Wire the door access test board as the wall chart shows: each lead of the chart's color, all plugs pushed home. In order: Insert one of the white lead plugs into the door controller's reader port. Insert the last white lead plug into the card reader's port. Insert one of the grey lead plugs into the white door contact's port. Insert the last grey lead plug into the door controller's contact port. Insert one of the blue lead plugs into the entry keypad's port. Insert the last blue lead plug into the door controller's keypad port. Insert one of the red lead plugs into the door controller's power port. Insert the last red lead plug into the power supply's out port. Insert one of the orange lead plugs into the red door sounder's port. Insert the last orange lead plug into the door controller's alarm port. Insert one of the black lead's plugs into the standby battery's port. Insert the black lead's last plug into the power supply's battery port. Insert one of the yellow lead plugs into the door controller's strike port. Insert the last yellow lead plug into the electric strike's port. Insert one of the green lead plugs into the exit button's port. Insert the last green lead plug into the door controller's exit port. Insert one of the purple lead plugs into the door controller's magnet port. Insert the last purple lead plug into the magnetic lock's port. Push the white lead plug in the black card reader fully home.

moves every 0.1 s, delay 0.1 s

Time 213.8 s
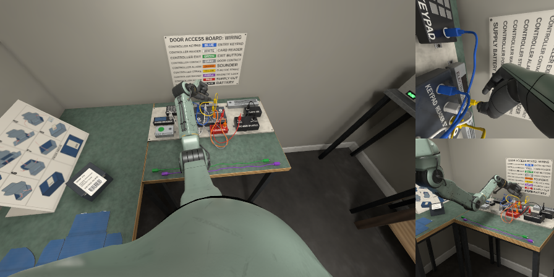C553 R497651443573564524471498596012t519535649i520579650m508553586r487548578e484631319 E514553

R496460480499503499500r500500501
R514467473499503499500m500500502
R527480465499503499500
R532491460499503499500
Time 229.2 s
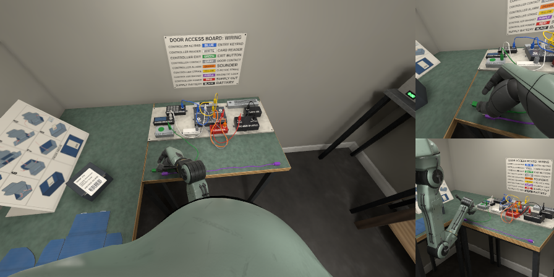C553 R441668336432573494496504600011t520535649i520578650m508552589r487548580e501667234 E514553

R500502500
hold
hold
hold
R493507499t499501500i500498500
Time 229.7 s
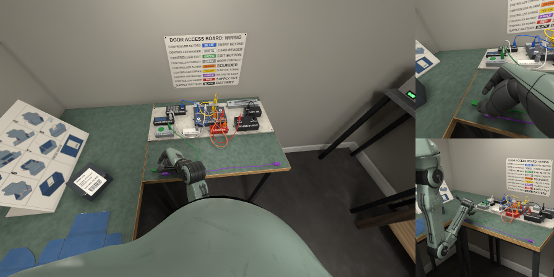C553 R441669336432573494496504600011t520535649i520578650m508552589r487548580e501667234 E514553

R488514497
R489515497500501500500
R492513498
R495511499
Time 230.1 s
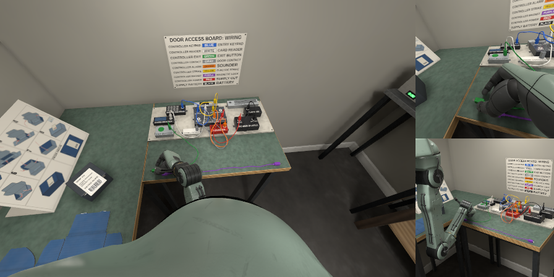C553 R437674335432573494496504600010t519536649i521577651m508552589r487548580e503667232 E514553

R498509500
R499505500
Ri500501500
hold
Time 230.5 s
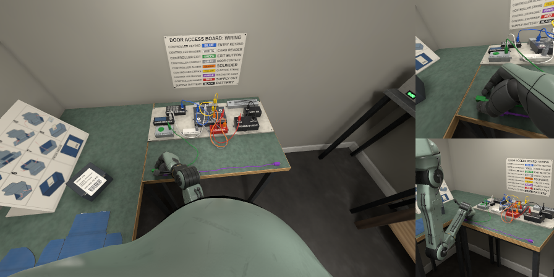C553 R436676335432573495496503600009t520536649i521575650m508553590r487548580e503667231 E514553

hold
Rt499504500i500497500
Rt499506500i500496500
Ri500495500
Rt499507499i500494500
Rt499508499i500494500
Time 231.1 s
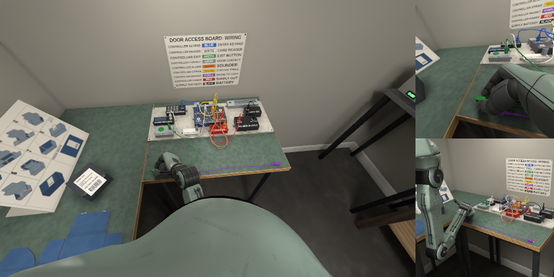C553 R435676335432573495497503600006t520538650i521574651m508553590r487548580e503667231 E514553

Ri501493499
Rt500504499i501494498
Rt500511496i502487495m500500497r500500497
Rt501517493i503480492m500500496r500500496
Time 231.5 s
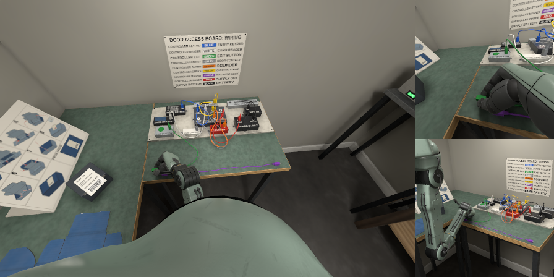C553 R436676336432573495497503600001t520542649i522571651m508553590r487548580e503667231 E514553

Rt501519493i503479492
Rm500500496r500500496
R500504499m500500496
Rm500500496r500500497
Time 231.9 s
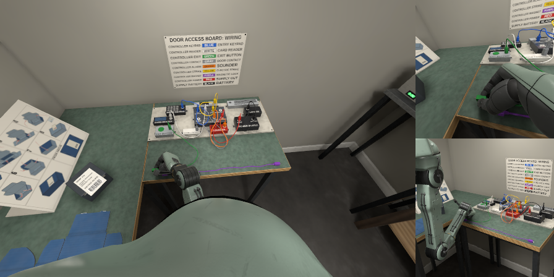C553 R435676335432573495497503600000t520542648i521570650m508553584r487548575e503667231 E514553

Rm500500496r500501497
hold
Rm500500496r500501497
R500501499
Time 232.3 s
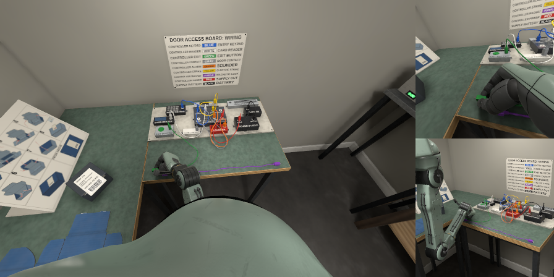C553 R436676335432573495497503600000t521542648i521570650m508553580r487549571e503667231 E514553

R500495499m500500497r500501497
R500489499m500501498
R500485500t501513496i502486496m500501498r500501498
R500489500t501508498i502491498r500502499
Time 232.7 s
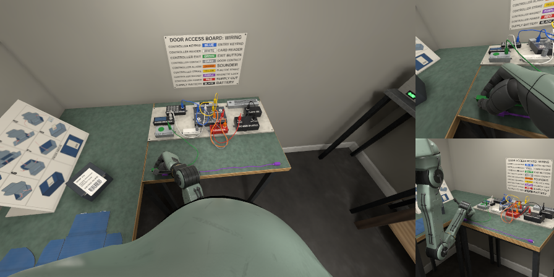C553 R436673335432573495497504600000t520543648i521570650m508554577r487550568e503667232 E514553

R500494501
hold
R500499500
hold
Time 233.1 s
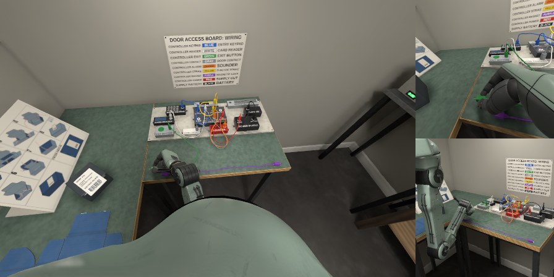C553 R436671335432573495497504600001t519542649i522570651m508554576r487552567e502667233 E514553

R500500500
hold
R501493502
R503479506500500499500
